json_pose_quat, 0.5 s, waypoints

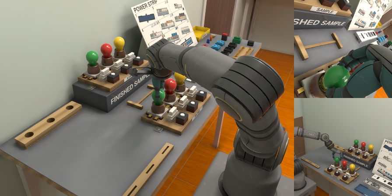R 400 -114 95, 1 0 -100, 40 -92 0, 37, tips 13 13 105, 20 63 105, 5 63 105. Base. Camera 26 560 578, 44 -71 -54, -85 -53 0
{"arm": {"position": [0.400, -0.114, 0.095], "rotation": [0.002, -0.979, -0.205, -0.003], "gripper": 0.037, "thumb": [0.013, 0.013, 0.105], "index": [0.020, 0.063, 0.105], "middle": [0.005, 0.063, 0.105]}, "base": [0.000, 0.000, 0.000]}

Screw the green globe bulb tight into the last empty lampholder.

{"arm": {"position": [0.400, -0.114, 0.092], "rotation": [-0.001, -0.996, 0.088, -0.002], "gripper": 0.023, "thumb": [0.014, 0.033, 0.100], "index": [0.019, 0.054, 0.104], "middle": [0.005, 0.054, 0.103]}}
